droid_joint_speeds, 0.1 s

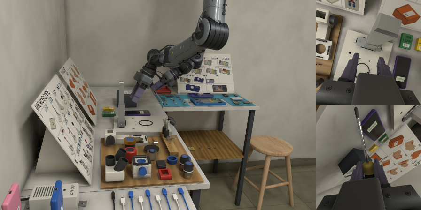R joints 17 32 -95 81 36 -19 -98, 355 -77 125, 69 39 -61, -10 88 46, 26. L joints -8 24 -46 95 36 -61 49, 357 206 147, 40 21 -89, 52 -86 3, 46. Torso joints 698. Base. Camera -113 1353 515, 28 -91 -31, -95 -31 5

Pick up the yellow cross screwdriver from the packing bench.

[0.09, 0.00, -0.29, -0.30, 0.38, 0.92, -0.49, 0.99, 0.49, 0.06, -0.69, 0.40, 1.00, -0.85, -0.25, 0.51, 0.000, 0.000, 0.000, 0.00]
